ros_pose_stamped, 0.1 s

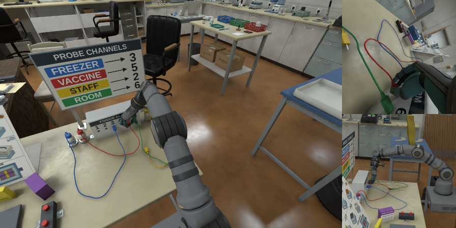R 608 40 67, 29 5 -95, -18 98 0, 11, tips 13 27 104, 21 50 105, 5 51 105. Base. Camera 15 119 622, 67 -35 -66, -47 -88 0
pose: {position: {x: 0.6081, y: 0.0399, z: 0.0671}, orientation: {x: -0.088, y: 0.985, z: 0.014, w: 0.150}}
gripper: {position: 0.0112}
thumb: {thumb_x: 0.0132, thumb_y: 0.0269, thumb_z: 0.1043}
index: {index_x: 0.0205, index_y: 0.0504, index_z: 0.1052}
middle: {middle_x: 0.0049, middle_y: 0.0510, middle_z: 0.1052}
base: {forward: 0.0000, left: 0.0000, turn_left: 0.000}

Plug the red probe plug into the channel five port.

pose: {position: {x: 0.6079, y: 0.0404, z: 0.0671}, orientation: {x: -0.089, y: 0.985, z: 0.015, w: 0.149}}
gripper: {position: 0.0232}
thumb: {thumb_x: 0.0122, thumb_y: 0.0209, thumb_z: 0.1043}
index: {index_x: 0.0201, index_y: 0.0572, index_z: 0.1051}
middle: {middle_x: 0.0050, middle_y: 0.0571, middle_z: 0.1055}
base: {forward: 0.0002, left: -0.0001, turn_left: 0.000}
